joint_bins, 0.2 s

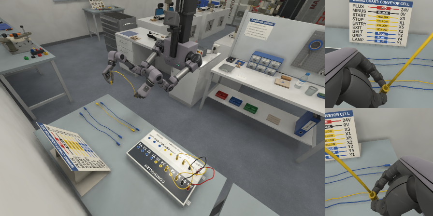R joints 56 -3 83 12 -97 44, 702 -174 233, 11 59 -80, 92 -36 -14, 1, tips 13 36 124, 21 58 125, 5 45 63, -12 43 56, -28 40 51. L joints 51 -14 92 1 -101 44, 666 111 233, 12 -58 -80, -92 -37 13, 2, tips 13 -34 124, 21 -56 125, 5 -45 63, -12 -43 56, -28 -40 51. Torso joints 338. Base. Camera 1210 816 936, -57 -46 -68, -67 74 6

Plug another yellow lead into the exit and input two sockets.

128 131 134 143 128 144 1 128 128 128 128 128 128 128 127 129 128 128 129 128 128 129 128 124 134 136 127 143 0 128 130 129 128 127 128 128 128 129 128 128 129 128 129 129 128 128 128 128
